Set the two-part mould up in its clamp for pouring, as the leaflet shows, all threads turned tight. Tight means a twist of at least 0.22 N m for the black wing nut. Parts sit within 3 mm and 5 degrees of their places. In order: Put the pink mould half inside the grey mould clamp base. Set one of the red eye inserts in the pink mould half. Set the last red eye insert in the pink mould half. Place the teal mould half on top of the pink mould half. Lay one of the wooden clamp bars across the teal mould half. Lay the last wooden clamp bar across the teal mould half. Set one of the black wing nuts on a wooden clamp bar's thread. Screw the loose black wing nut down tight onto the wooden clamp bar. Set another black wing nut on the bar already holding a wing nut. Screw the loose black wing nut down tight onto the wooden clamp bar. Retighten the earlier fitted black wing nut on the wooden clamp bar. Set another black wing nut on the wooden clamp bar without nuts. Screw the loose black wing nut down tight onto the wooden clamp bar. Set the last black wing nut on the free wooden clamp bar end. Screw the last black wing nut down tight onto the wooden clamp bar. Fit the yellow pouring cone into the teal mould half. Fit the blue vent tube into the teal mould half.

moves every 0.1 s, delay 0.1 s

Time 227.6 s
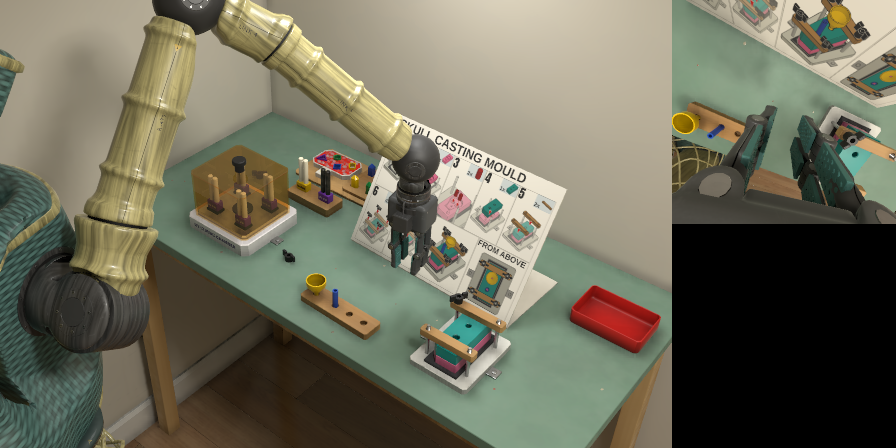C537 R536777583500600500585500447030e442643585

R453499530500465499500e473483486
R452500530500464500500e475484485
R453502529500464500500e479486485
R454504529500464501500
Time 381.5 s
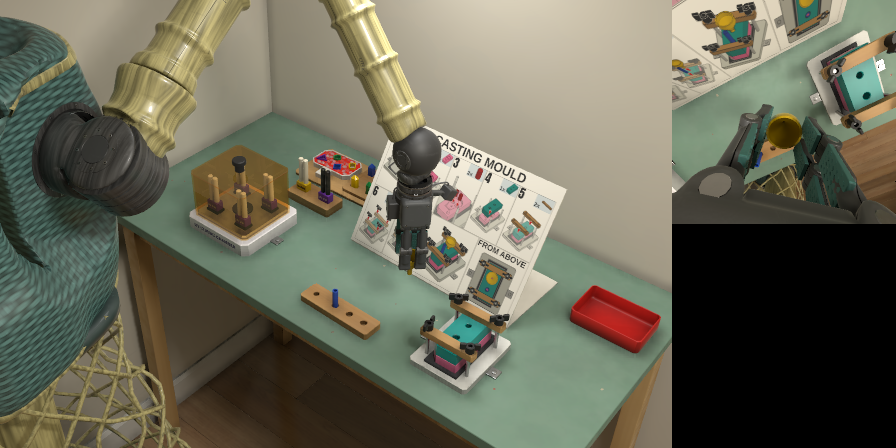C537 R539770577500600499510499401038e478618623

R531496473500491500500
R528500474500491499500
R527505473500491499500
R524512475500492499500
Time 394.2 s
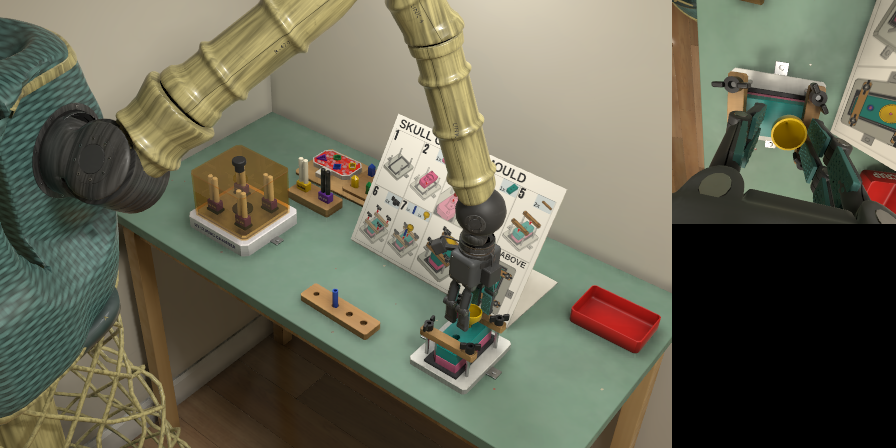C537 R563784554500600500574500567054e518615565

hold
hold
hold
hold
R499495500
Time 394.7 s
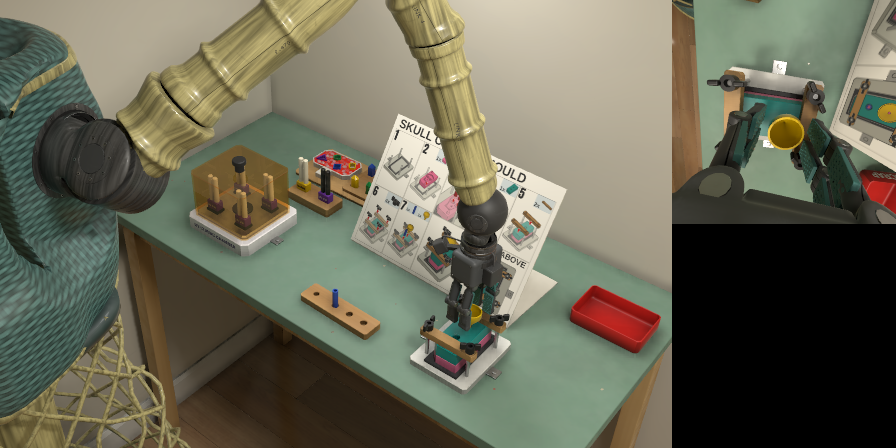C537 R563784554500600500575500567054e518615565

R499490500
R496485501
R491484503500501500500
R485485505500503500500
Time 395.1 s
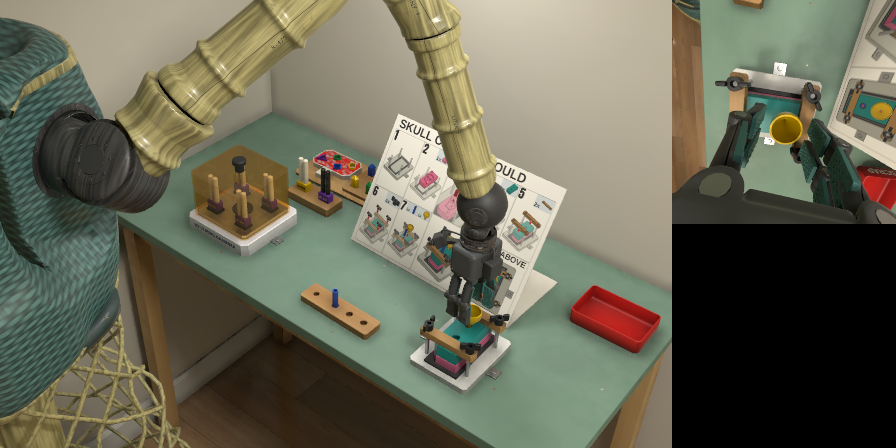C537 R562780554500600500575500567054e516612566

R479487508500504500500
R469492511500505500500
R460496515500506500474
R453498517500508500500
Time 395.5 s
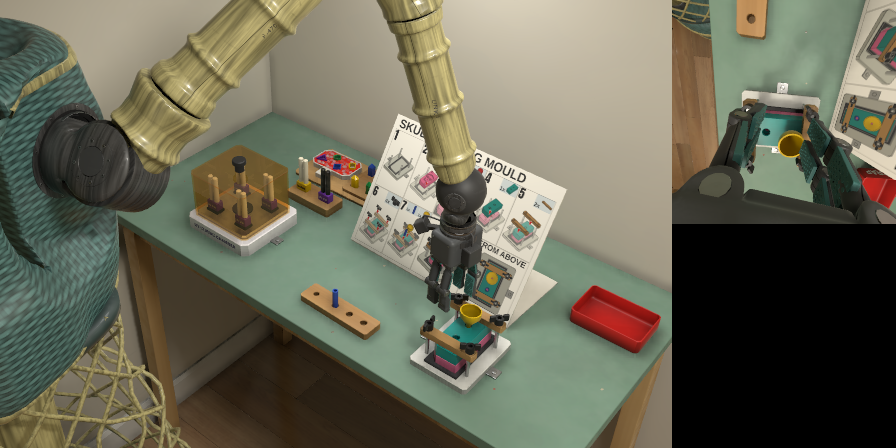C537 R552776559501600501579499561054e510606568

R450498518500508501500
R449499518500508501500
R449500518500508500500
R452502517500508500500
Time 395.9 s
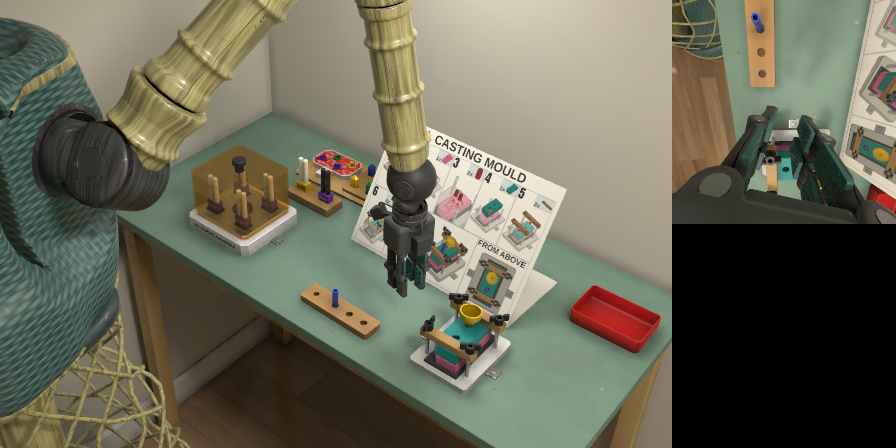C537 R531775566501600500586499552028e504600570

R456504516500507501500
R460506515500507501500
R462509514500506501500
R468515511501505501500
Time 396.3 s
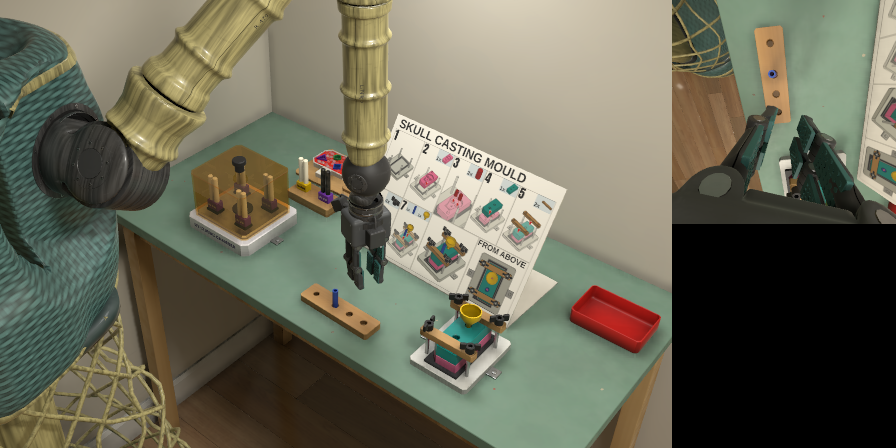C537 R512777573501600500591499542028e502599570

R476519508501504500500
R483519506
R489515505500501501500
R492509504
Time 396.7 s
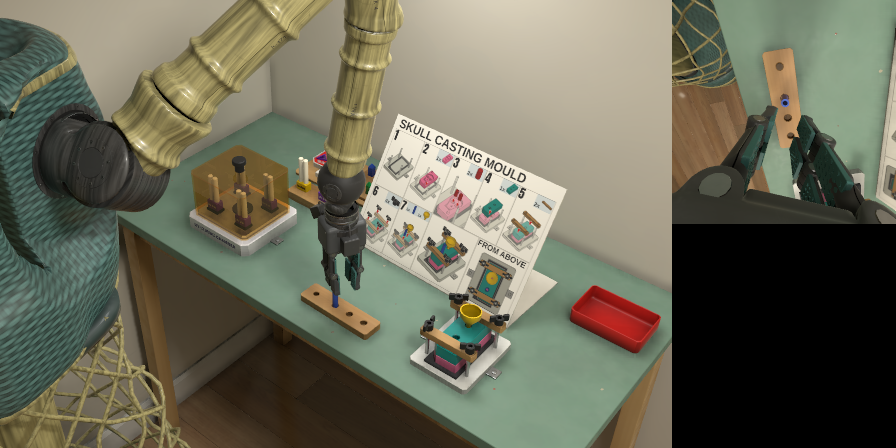C537 R503785577501600500593499538028e512606564

R495504502
R497501500
hold
hold
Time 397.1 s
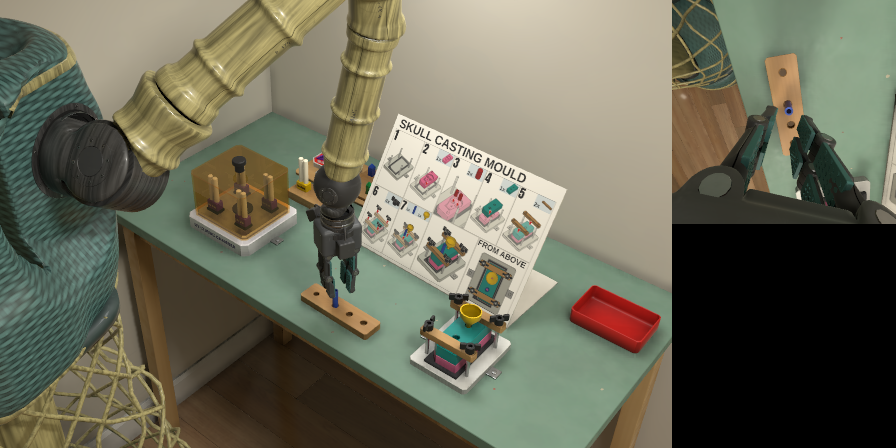C537 R501787577500600500593500538028e515610564

hold
hold
hold
R500504500
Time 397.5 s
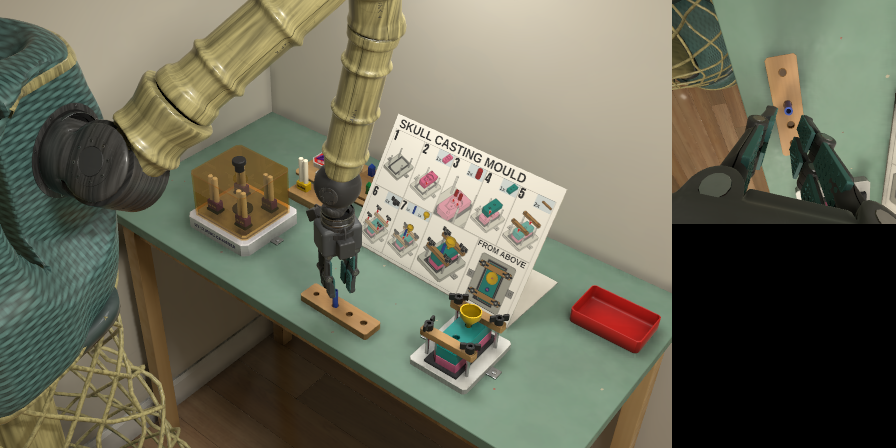C537 R501786577500600500593500538028e515610564

R500508501
R500514501
R500518501
R499517501
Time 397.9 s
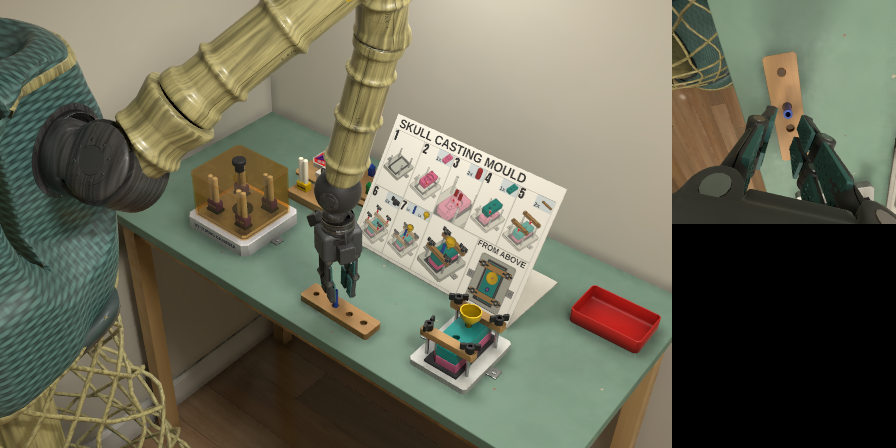C537 R501791577500600500593500537028e518614563

R500513501
R499508500
R499504500
R499502500
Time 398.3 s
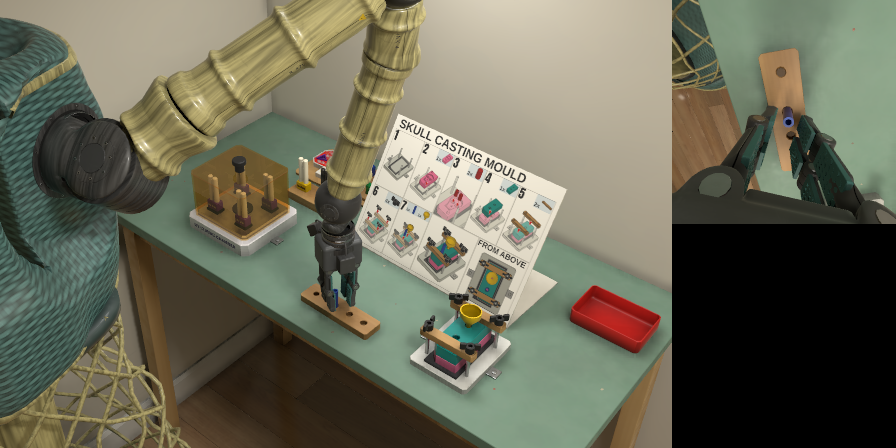C537 R501796578500600500593500538028e524621561

hold
hold
R500499500500500500480
hold
